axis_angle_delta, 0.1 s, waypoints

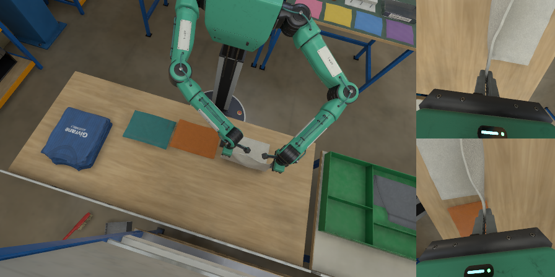R 627 133 1024, 0 -1 -100, 100 0 0, 4. L 631 397 1027, 0 -1 -100, -100 -1 0, 3. Base. Camera 1034 64 2123, -38 -4 -93, -28 96 8

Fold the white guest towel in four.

right position: 0.2 0.0 -0.2; rotation: 0.98 0.10 -0.15 0.5; gripper: 0.6
left position: 0.3 0.0 -0.3; rotation: -0.11 -0.82 -0.57 0.3; gripper: 0.6
base: 0.0 0.1 0.0
